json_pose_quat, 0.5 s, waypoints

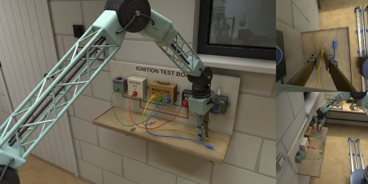R 832 -427 27, 10 -11 -99, -97 22 -13, 23. Camera -186 -646 706, 79 47 -39, 50 -86 -3
{"arm": {"position": [0.832, -0.427, 0.027], "rotation": [0.006, -0.619, 0.781, -0.076], "gripper": 0.023}}

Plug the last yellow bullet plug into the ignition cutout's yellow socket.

{"arm": {"position": [0.833, -0.427, 0.025], "rotation": [0.007, -0.619, 0.781, -0.078], "gripper": 0.000}}
